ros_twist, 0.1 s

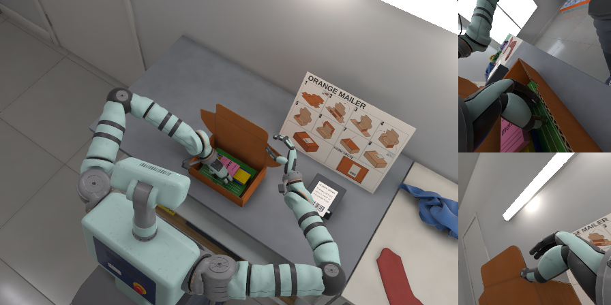R 560 -124 1068, 10 99 0, 88 -9 47, 30, tips 13 18 105, 18 61 105, 4 61 105. L 438 3 848, 5 0 -100, -4 100 0, 28, tips 12 -20 104, 18 -60 105, 3 -61 105. Base. Camera -121 -403 2300, 40 27 -87, 57 -82 1

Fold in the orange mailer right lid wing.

right_twist: {linear: {x: -0.003, y: 0.101, z: 0.002}, angular: {x: 0.00, y: 0.00, z: 0.00}}
right_gripper: {position: 0.030}
right_thumb: {thumb_x: 0.000, thumb_y: 0.000, thumb_z: 0.000}
right_index: {index_x: 0.000, index_y: 0.000, index_z: 0.000}
right_middle: {middle_x: 0.000, middle_y: 0.000, middle_z: 0.000}
left_twist: {linear: {x: 0.000, y: 0.000, z: 0.000}, angular: {x: 0.00, y: 0.00, z: 0.00}}
left_gripper: {position: 0.043}
left_thumb: {thumb_x: 0.000, thumb_y: 0.000, thumb_z: 0.000}
left_index: {index_x: 0.000, index_y: 0.000, index_z: 0.000}
left_middle: {middle_x: 0.000, middle_y: 0.000, middle_z: 0.000}
cmd_vel: {linear: {x: 0.000, y: 0.000}, angular: {z: 0.00}}
